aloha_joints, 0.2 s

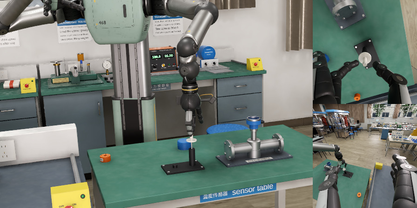R joints 65 58 -30 143 -61 -18 -156, 508 -78 1427, 68 67 -29, 71 -70 7, 126, tips 0 -75 145, 23 74 147, 0 74 147, -23 74 147. L joints 80 47 -106 64 -66 4 -73, 586 429 950, -1 0 -100, 100 -3 -1, 32, tips 0 28 145, 23 -98 133, 0 -22 147, -23 -103 129. Torso joints 910. Base. Camera 2204 686 1437, -95 -23 -23, -22 97 -5
[1.404, 0.813, -1.854, 1.108, -1.160, 0.071, -1.271, 0.25, 0.000, 0.028, 0.145, 0.023, -0.098, 0.133, 0.000, -0.022, 0.147, -0.023, -0.103, 0.129, 1.126, 1.017, -0.527, 2.490, -1.065, -0.312, -2.729, 1.00, 0.000, -0.075, 0.145, 0.023, 0.074, 0.147, 0.000, 0.074, 0.147, -0.023, 0.074, 0.147, 0.910, 0.000, 0.000, 0.000]

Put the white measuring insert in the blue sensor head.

[1.399, 0.812, -1.855, 1.108, -1.153, 0.069, -1.270, 0.19, 0.000, 0.024, 0.145, 0.023, -0.102, 0.129, 0.000, -0.017, 0.147, -0.023, -0.102, 0.129, 1.126, 1.017, -0.527, 2.490, -1.065, -0.312, -2.729, 1.00, 0.000, -0.075, 0.145, 0.023, 0.074, 0.147, 0.000, 0.074, 0.147, -0.023, 0.074, 0.147, 0.910, 0.000, 0.000, 0.000]
